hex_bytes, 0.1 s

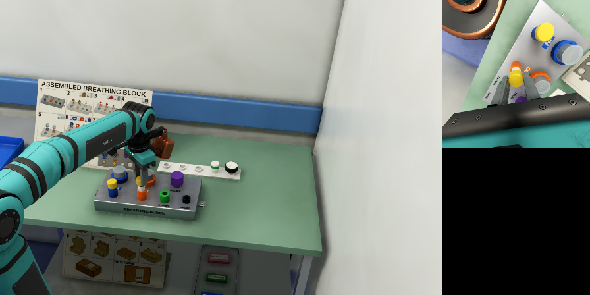R -203 920 1129, 0 100 0, -64 0 77, 28. Base. Camera 1845, 3 57 82, 100 -5 0

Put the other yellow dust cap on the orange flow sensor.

8027FD818800800800C79800800800
